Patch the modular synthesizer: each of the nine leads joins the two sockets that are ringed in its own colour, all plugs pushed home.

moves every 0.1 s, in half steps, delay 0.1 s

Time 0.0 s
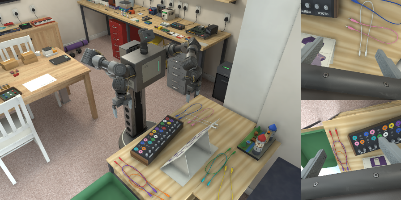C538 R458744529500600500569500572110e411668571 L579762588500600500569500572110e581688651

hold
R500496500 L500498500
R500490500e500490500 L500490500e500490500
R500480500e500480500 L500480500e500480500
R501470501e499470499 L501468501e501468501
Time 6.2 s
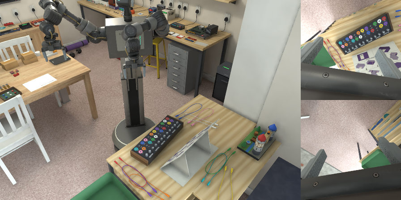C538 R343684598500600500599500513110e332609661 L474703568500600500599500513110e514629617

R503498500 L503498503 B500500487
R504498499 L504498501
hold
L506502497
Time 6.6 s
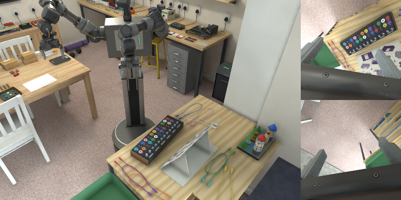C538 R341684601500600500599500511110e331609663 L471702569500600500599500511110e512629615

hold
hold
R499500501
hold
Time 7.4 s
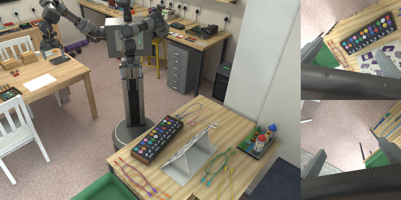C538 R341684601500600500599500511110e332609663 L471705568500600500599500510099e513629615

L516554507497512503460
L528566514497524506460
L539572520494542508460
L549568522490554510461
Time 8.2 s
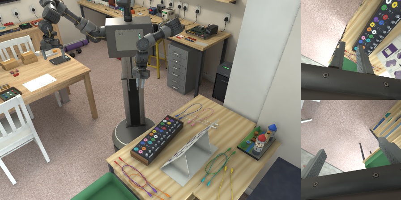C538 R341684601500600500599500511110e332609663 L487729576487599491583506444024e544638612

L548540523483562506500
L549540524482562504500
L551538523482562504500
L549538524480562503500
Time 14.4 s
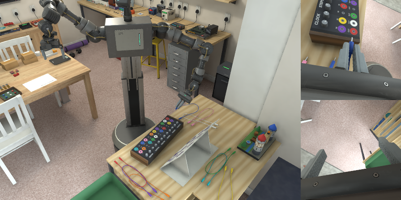C538 R341684601500600500599500511110e332609663 L552794600441557443423482562010e612703671

L478424435521446530500
L479430436521446530500
L478430435521446533500
L475434435520446534500
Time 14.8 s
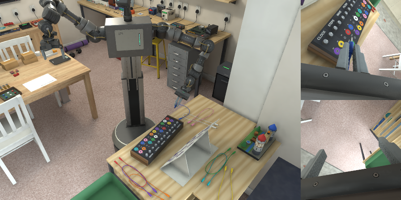C538 R341684601500600500599500511110e332609663 L548779586453555431413456524010e613700670

L471440436518448535500
L468448433517448537500
L468456430515448538500e476506445
L465466430515448538500
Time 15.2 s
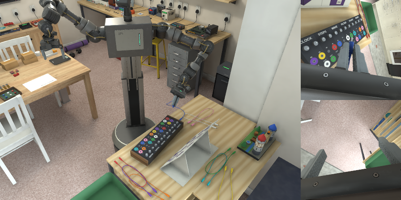C538 R341684601500600500599500511110e332609663 L541768572467553422426434486010e609701661

L462476430514450540500
L468492430514450540500
L475502429512448541500
L492512432510448541500
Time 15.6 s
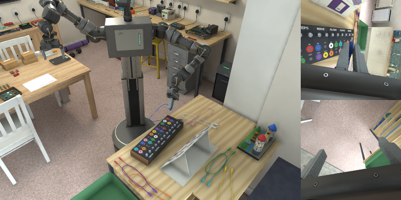C538 R341684601500600500599500511110e332609663 L535765558481553418458420458010e601705648

L506518435510450541500
L520522441508450542500e463524466
L529524446508450542500
L536528451508450542500
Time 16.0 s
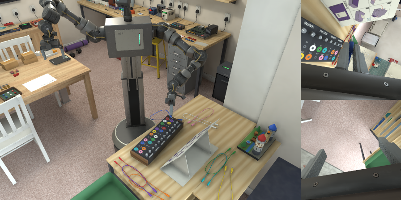C538 R341684600500600500599500511110e332609663 L539771543496555417508417444010e593711641

L537530455507450541500
L540530461504448541500
L540528466504448541500
L541530471504448541500
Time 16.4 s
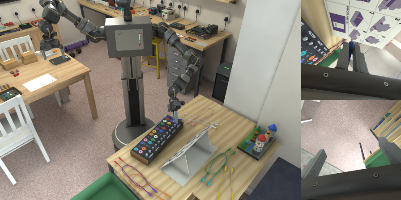C538 R341684600500600500599500511110e332609663 L547777535510559420552428453010e586718638

L541532473504450541500
L540534475503450540500
L531532480503448540500e462528487
L506528497501448538500
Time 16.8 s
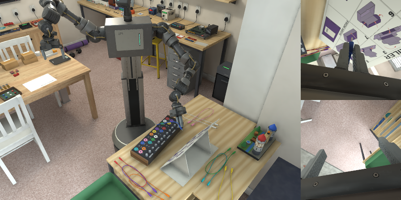C538 R341684601500600500599500511110e332609663 L554783531519565426580446473010e579725636

L479520515501446538500
L457512536503446537500
L447506549501446535500
L444506555500444534500
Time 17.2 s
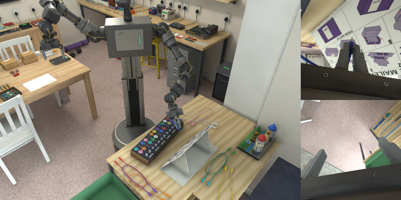C538 R341684600500600500599500511110e332609663 L547786537527572436595471508010e570735638

L443510556500444534500
L439514560501444533500
L430522563501444530500
L425532557501452524500
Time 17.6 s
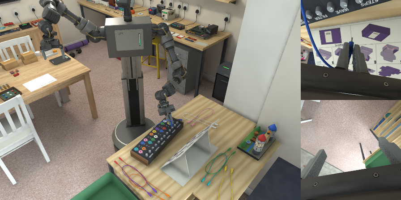C538 R341684600500600500599500511110e332609663 L534790549533579449588493546010e557747643

L426542545500466517500
L442552529501480510500
L462552515501492504500
L482544504
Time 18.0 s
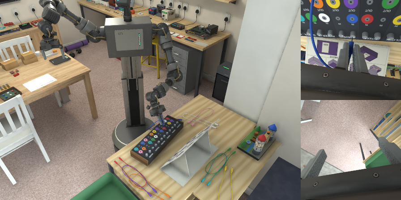C538 R341684601500600500599500511110e332609663 L522799556535582455579500561010e549750643

L492534500
L497518500
hold
L500500503500500500500
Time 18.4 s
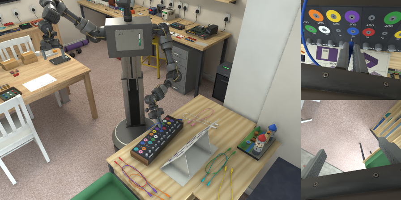C538 R341684600500600500599500511110e332609663 L520804556534582455579500561010e548750643

L501500501
hold
hold
L500506500499500501500
L499514499
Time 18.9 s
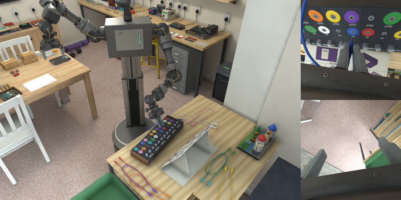C538 R341684600500600500599500511110e332609663 L520804556534582455579500561010e548750643

L499516501
L500514500
L500512500
L500510500
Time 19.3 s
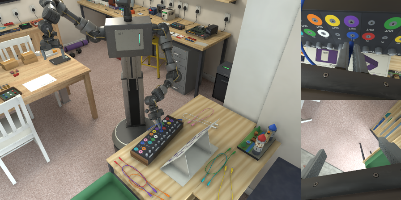C538 R341684601500600500599500511110e332609663 L520807556534582455579501561010e548751643

L500508500
L500508500
L500508500
L500504500501500501500
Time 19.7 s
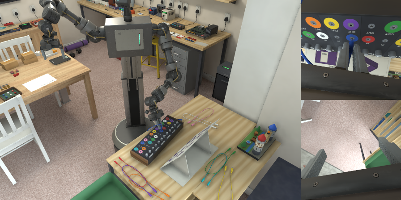C538 R341684601500600500599500511110e332609663 L520809556534582454579501561010e548750643

hold
hold
hold
L500512500
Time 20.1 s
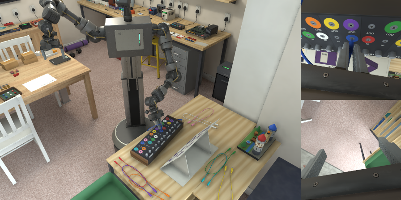C538 R341684601500600500599500511110e332609663 L520809556534582455579501561010e547751643

L500520500
L500526500
L500526500e500498497
L500530500
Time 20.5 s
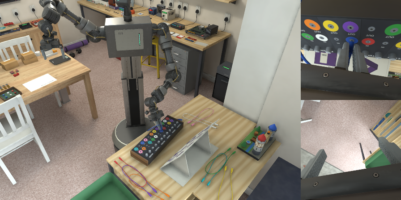C538 R341684601500600500599500511110e332609663 L520810556535582454579501562010e547750642

L503534500
hold
L503522500
L503510500
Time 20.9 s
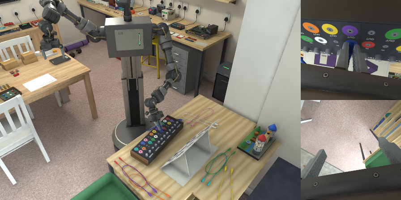C538 R341684601500600500599500511110e332609663 L520812556535581453579502561010e547750642

L501500499
L500498500
hold
hold
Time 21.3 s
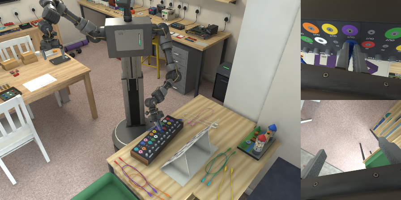C538 R341684600500600500599500511110e332609663 L520812556534583455579501561010e547751642

hold
hold
L500498500500500500515
hold
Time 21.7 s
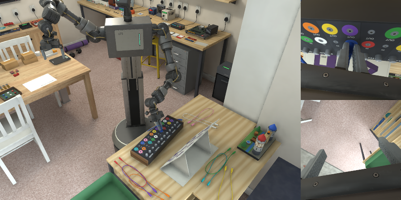C538 R341684600500600500599500511110e332609663 L520812556534583455579501561010e547750642

hold
hold
hold
hold
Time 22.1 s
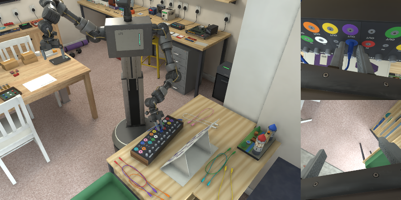C538 R341684601500600500599500511110e332609663 L520811556534583455579501561025e547750642

hold
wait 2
L497488506
L493476513
L486464520
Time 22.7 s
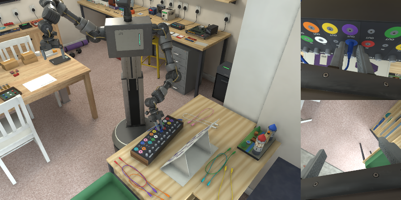C538 R341684600500600500599500511110e332609663 L520810557534583455579501561025e548751643

L481454527
L479446530
L477446531
L479448527
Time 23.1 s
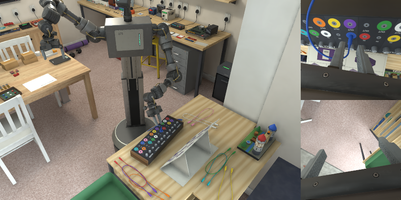C538 R341684601500600500599500511110e332609663 L516800563533583455579501561025e549753646

L484450521
L490460513
L496474507
L499486501
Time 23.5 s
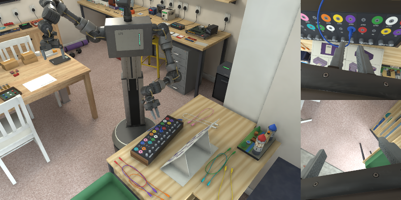C538 R341684601500600500599500511110e332609663 L513790567534583455579501561025e548753647

hold
hold
hold
B500500499
L501500501 B496500491
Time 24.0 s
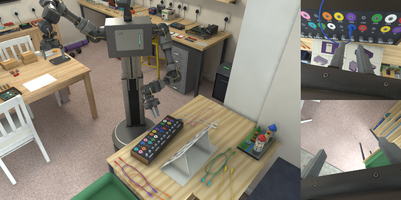C538 R341684601500600500599500511110e332609663 L513789567534583455579501561025e548753647

B490500475
R497500506 L497498503 B483501458
R493498513 B478501444
B475501437
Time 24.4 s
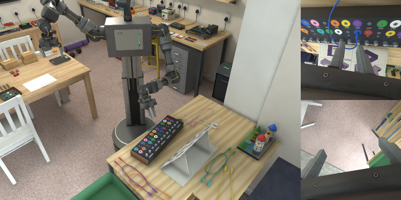C538 R332684616500600501600500502110e327609685 L500790567529583452584501554025e540753643

L497496506 B474502434
L500500500 B475502437
R506498497 B478501447
B483501460
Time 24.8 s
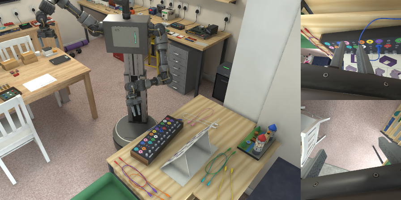C538 R315684659500600500598500481110e325609721 L468789575519582447594501535025e526753640

R504500493 L506502497 B490500475
hold
R502502487 L504504493
hold
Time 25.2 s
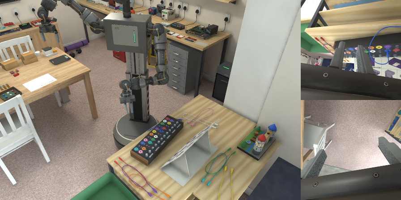C538 R313684668500600499597500476110e325609729 L462789577516582446595501530025e523753640

L501502499
hold
R500498508
hold
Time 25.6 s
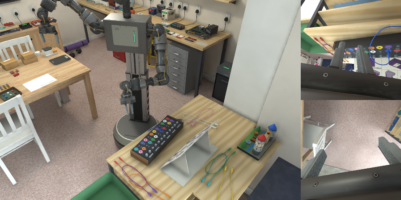C538 R313684666500600500597500477110e325609729 L463789576516583446595501531025e523753640

hold
hold
hold
L516498504500502500512
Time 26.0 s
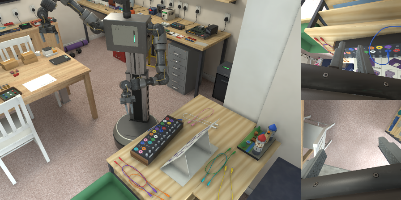C538 R313684666500600500597500477110e325609729 L463790576516583446595501531025e523753640

L531498509499506496500
L547500510499516487500
L552498507499526479500
L548498503500536469500
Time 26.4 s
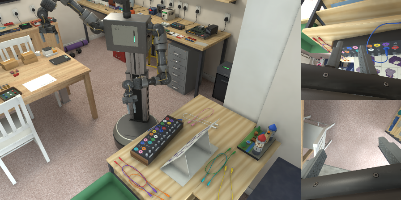C538 R313684667500600500597500477110e325609729 L470789578517581444597496523037e532754642

L540498500500544463500
L537498497502548459500
L540498500502548456500
L542498503503548455500
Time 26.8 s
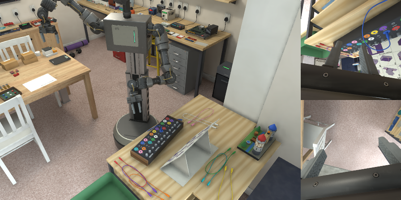C538 R313684667500600500597500477110e325609729 L478789578520577439595469491037e540751640

L545498503505548456500
L549500505507546456500
L554500506509544455500
L558500507510544453500
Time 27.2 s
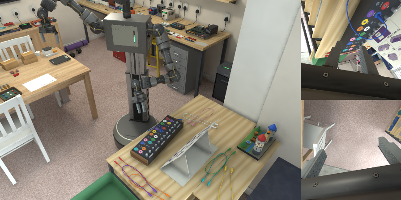C538 R313684667500600500597500477110e325609729 L488789579522572434571442460037e549748640

L561498510512544452500
L564498513513542453500
L569500516513542453500
L576500517514542452500
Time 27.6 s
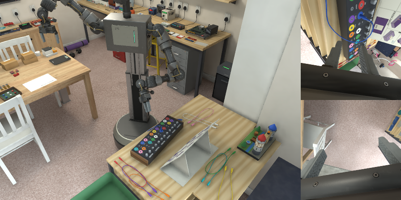C538 R313684667500600500597500477110e325609729 L503788582525570433527428435037e559746645

L580500519516542451500
L583500522517540452500
L586502525520538452500
L589504530523538452500
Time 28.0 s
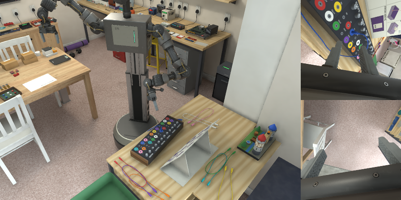C538 R313684667500600500597500477110e325609729 L518788586529569433487434426037e570743652

L592508533523538452500
L595516536524538453500
L593526537527536454500
L586536539527534456500
